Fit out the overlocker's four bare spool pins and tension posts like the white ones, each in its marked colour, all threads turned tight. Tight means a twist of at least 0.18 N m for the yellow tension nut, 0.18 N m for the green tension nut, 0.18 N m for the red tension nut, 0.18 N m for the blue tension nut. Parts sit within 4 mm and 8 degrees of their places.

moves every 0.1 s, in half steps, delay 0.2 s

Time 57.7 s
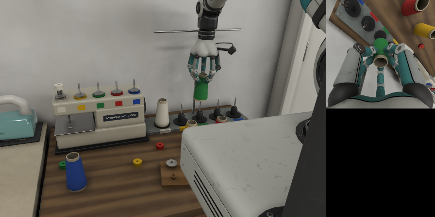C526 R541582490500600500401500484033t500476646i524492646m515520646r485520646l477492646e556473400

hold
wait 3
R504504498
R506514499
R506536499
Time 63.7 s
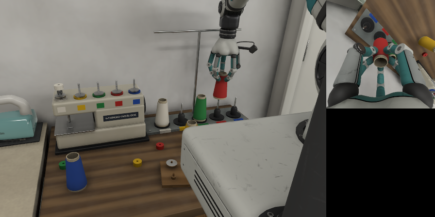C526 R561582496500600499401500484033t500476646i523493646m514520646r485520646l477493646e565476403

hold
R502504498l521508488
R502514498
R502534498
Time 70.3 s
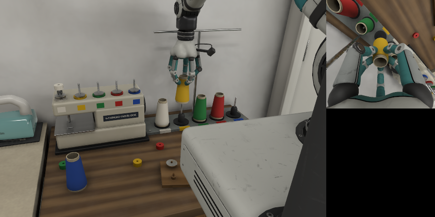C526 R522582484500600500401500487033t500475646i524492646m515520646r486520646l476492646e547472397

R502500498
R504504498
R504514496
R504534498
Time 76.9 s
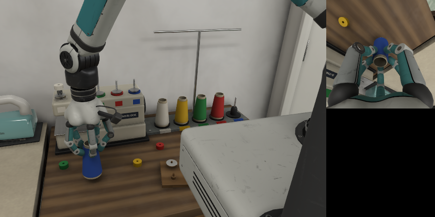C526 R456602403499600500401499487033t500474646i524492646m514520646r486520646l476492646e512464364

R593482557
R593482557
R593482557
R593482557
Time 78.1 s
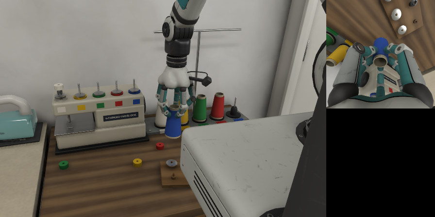C526 R515592440500600500401500487033t500475646i524493646m514520646r486520646l476492646e543453377

R593482557
R593482557
R593482557i478508488r512484490
R591482557
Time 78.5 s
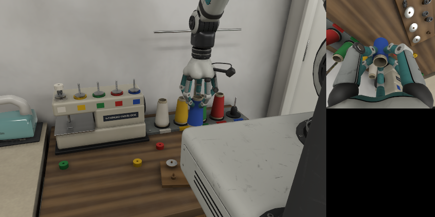C526 R534589453500600500401500487033t500475646i524493646m514520646r486520646l476492646e552454382

R591482557
R593482557
R593482557
R591484559
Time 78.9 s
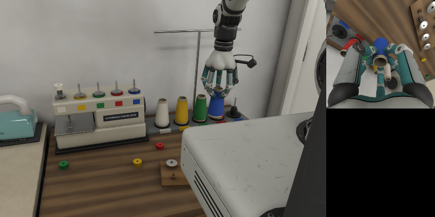C526 R553585465500600500401500487033t500475646i524493646m514520646r486520646l476492646e561457387

R589484563
R584484566
R573484573
R548488585
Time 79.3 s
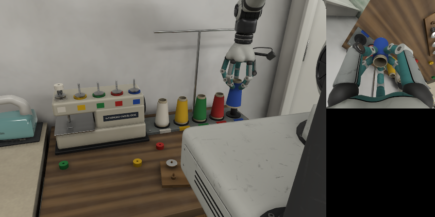C526 R573582479500600500401500487033t500475646i524493646m514520646r486520646l476492646e569462393

R522494590
R499504576
R491510553
R492506525
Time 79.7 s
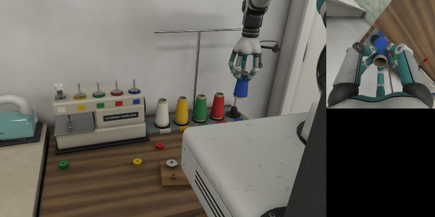C526 R581581497500600499401500487033t500475646i524493646m514520646r486520646l476492646e574475402

hold
hold
R500496498
hold
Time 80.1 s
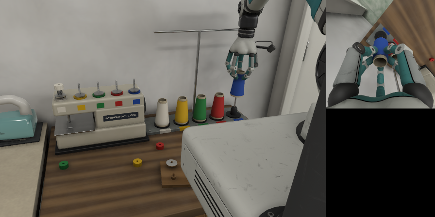C526 R580582502500600500401500487033t500475646i524493646m514520646r486520646l476492646e573483407

R500498500
R498502500
R498506502
R500506502
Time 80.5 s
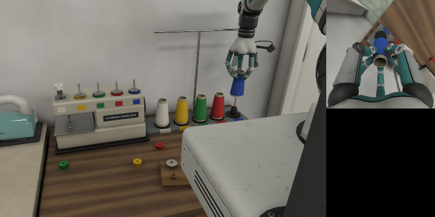C526 R580582502500600500401500488033t500475646i524493646m514520646r486520646l476492646e573483407

R500508500i477507487m487480487r512485491
R500526498
R500550498
R500568498
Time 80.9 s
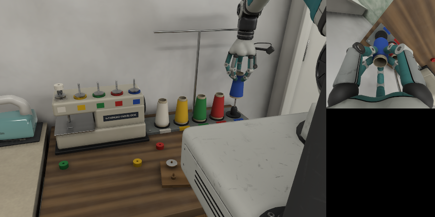C526 R580585503500600500401500487033t500475646i523493646m514520646r486520646l476493646e573485407

R500572498
R500566496
R500552496t500512495i483506491m489485491r509488493l517505492
R500526498t500504498i494502497m496495497r503496498l506502497
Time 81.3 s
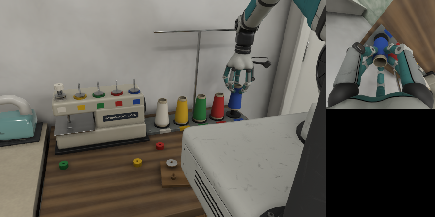C526 R580599503500600500401500487033t500475646i523493646m514520646r486520646l476493646e573492410

Rt500499500i501500500m501500500r500501500l499500500
hold
Rt500499500m500500499r499500500
Rt500499500i500500499r499500500l499500500
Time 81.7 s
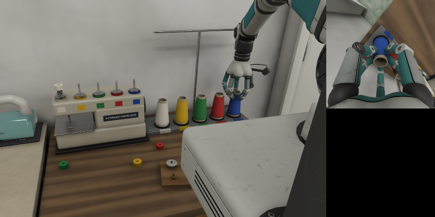C526 R580604503500600500401500488036t500474646i525492647m515521647r485521646l475492646e574496412

Rt500497500i502499500m501502500r498502500l497499500
Rt500496500i504499500m502503500r497504500l496498500
R502490498i504499500m502503500r498503500
R502474498t500499500
R503456494i502499500m501502500r499501500
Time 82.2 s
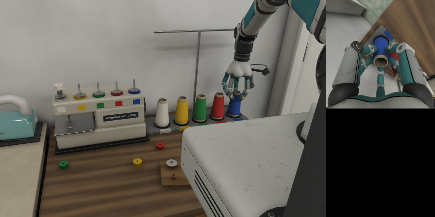C526 R580604503500600500401500488041t500471646i527492647m516523646r483523646l473491646e574496412

R501444488t500499500i501499500m501502500r499501500l499500500
R504448482
R506466474
R508486475
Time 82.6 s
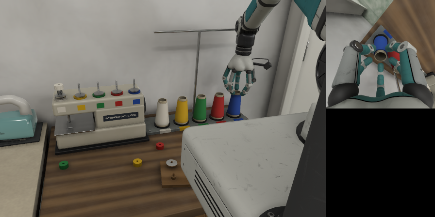C526 R580597502500600500401500488046t500469646i530491646m518525646r482525646l471490646e574490410

R505496484
hold
hold
hold
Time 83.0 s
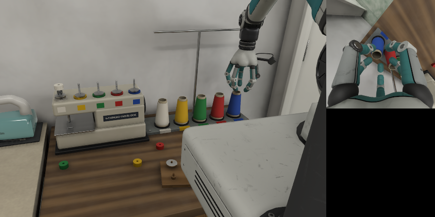C526 R581592498500600500401500488047t500468646i530490646m518526646r481525646l470490646e574484407

hold
hold
R498498498
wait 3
Rt500498501i502499501m501501501r499502501l497499501
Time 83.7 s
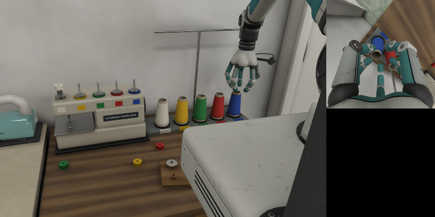C526 R581593498500600500401500487047t500468646i530490646m518526646r481525646l470490646e574484407

Rt500487504i517494505m508510504r492511504l484495505
Rt500471505i544486503m520527505r480527505l456486503
Rt500454502i566479491m529539501r472538501l434478491
Rt500456497i558481484m525535497r473537496l441481484
Rt500472496i536488485m517524495
Rt500485496i515495491l483495490
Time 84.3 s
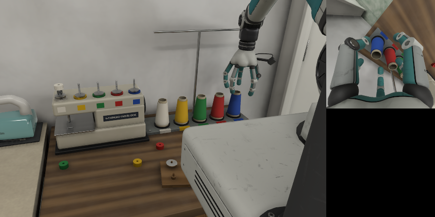C526 R581593498500600500401500487104t500440652i569478651m536549652r464549652l432478651e574484407

Ri512496491l490497493
Ri509497492l492497494
R495494491t500508500m499498500r502498500l494498494
R482488476t500513500m497495500r504495500
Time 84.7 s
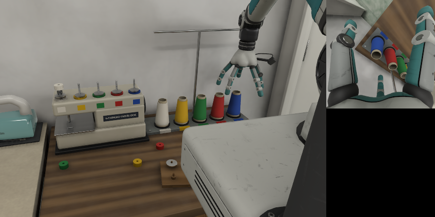C526 R581593498500600500401500487158t500410647i606466635m552572647r447572647l394466635e574484407

R471486463m495493500r505493500l498499498
R464490454t500509499m494492499r506492499
R462498452t500506499m494492499r506492499
R460502452t500505500m494492499r506491500
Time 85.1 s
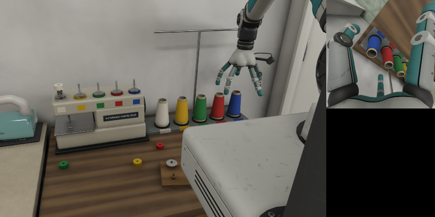C526 R578591494500600500401500488148t500421647i609464632m549568648r451567647l388464629e572479404

R460504452t500505500m494492500r506491500
R462504452t500505500m494492500r507491500
R462506452t500506500m494491500r507491500
R462506452t500507500m493491500r507491500
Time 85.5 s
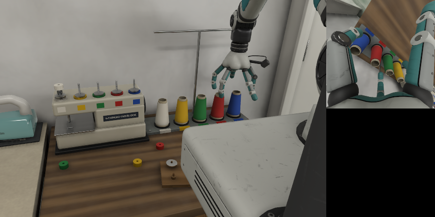C526 R569592484500600500401500488126t500428647i609464632m542557647r458557647l387463629e569471400

R462506452t500508500m493490500r507490500
R462506452t500508500m493490500r507490500
R464506454t500508500m493490500r507490500
R462508454t500508500m493490498r507490497
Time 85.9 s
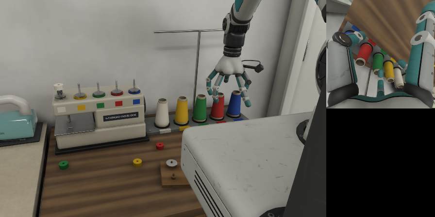C526 R561593474500600500401500488103t500436647i609464632m534547647r467546646l387463629e565466395

R462508452500504500500t500508500m493490494r507490493
R462506452500512500500t500509500m493491490r506491490
R464506452500522502500t500510500m494492489r506492489
R462508452500526502500t500511496m494492492r506492493
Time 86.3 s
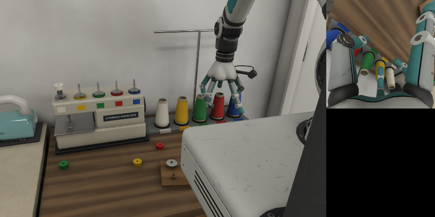C526 R553595465500600500401500489077t500446647i609464632m525535645r475534644l387463629e561461391

R462506454500528500500t500511492m497496495r503496496
R462506454500528500500t500511488m498496498r502497498
R464506454500530500500t500511490m498497499r501498499
R464508452500530502500t500508495m499499499
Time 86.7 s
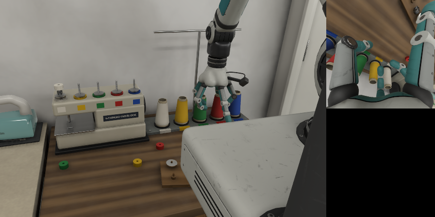C526 R545597455500600500400500506052t500459643i609464632m518525634r482524633l387463629e557458388

R462508452498528502500t500501502i502499498m497497498r503496498l502501502
R462506452500528500500t500496502i504499497m499500500r501500500l500501500
R464506452500528500500t500500498m500500501l499500500
R464508452500528502500t500504496
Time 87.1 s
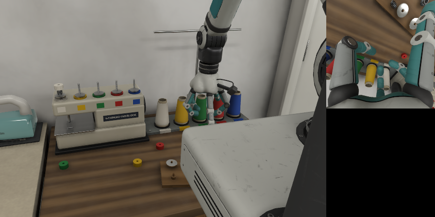C526 R536599445500600500404500528041t500470635i609464632m516523632r483522632l388463629e553456384

R464508454500528502500t500504497i501500499m499498499r501498499l501500501
R464508454500530500500t500499499i501500499m501500500r499500500l501500501
R464508454500530500500t500501500
R464510454500528500500m501501501r499501501
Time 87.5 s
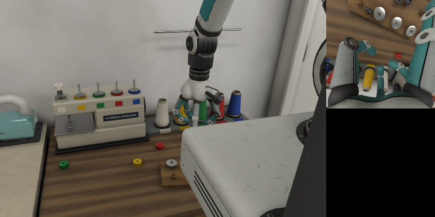C526 R528601435500600501412500547040t500471633i612464630m516522633r484522632l388464630e548454381

R464512452498528502500
R464514454498528502500
R466516455500528500500
R466520457500528500500
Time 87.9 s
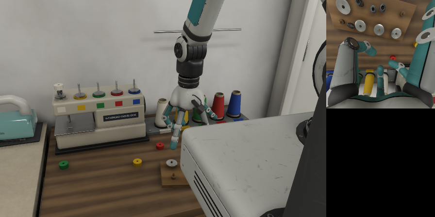C526 R520603426500600500424500565040t500471633i613464629m517523633r483522632l388464630e543453378

R470526461500522502500
R479532470500512502500
R486530481
R495516489
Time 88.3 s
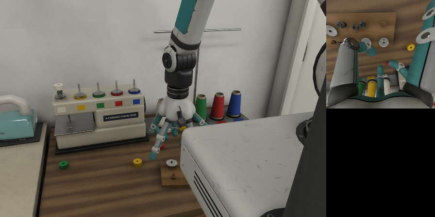C526 R512608417500600500438500579040t500472633i613464629m517523633r483522633l388464630e537455376

R500504496
hold
hold
hold
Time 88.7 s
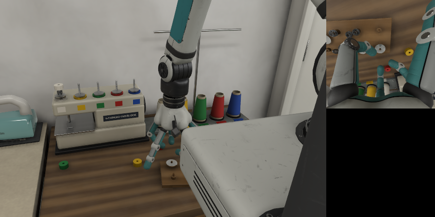C526 R510612414500600500440500580040t500472633i613464629m517523633r483522633l388464630e534457378

hold
R502498500
hold
R504498500
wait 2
R502526498
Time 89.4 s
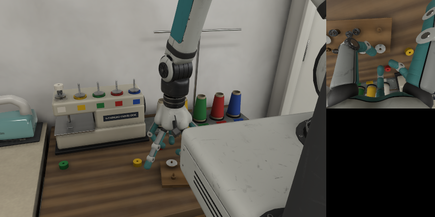C526 R511612414500600500440500580040t500472633i613464629m517523633r483522633l388464630e535457378

R502554498
R502562498
R502552500t500502500m498498500r501499500
R504530498t500505500m497496500r503496500
